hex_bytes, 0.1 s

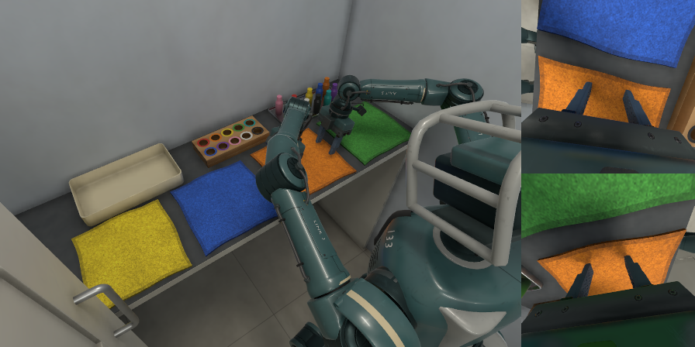R 206 750 796, -22 97 -14, 54 0 -84, 57. L 45 750 692, -22 97 -14, -55 0 84, 57. Base. Camera 781, -1 75 67, 100 2 0

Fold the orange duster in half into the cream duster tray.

8067FA81D8008008007B77FD8068138008008007B7800800800
